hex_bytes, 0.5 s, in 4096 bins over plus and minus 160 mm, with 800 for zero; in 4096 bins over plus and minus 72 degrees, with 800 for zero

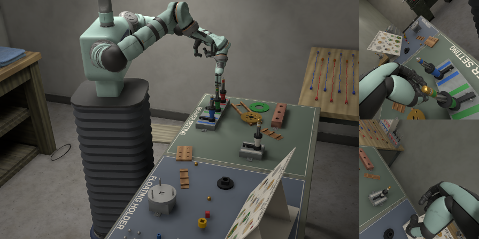R 80 560 1479, 0 100 0, 100 0 -9, 14, tips 14 21 91, 14 58 92, 5 36 62. L 169 873 1918, 0 100 1, 11 -1 99, 4, tips 10 -31 105, 21 -53 106, 5 -43 103. Base. Camera 1952, -2 49 87, 100 3 0

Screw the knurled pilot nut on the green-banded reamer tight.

80C8037FE7FF7FD800D1F80080080080080080080080080080A80E80C7FA80E23BC6580C8688027FA7E87F3800784818800800800
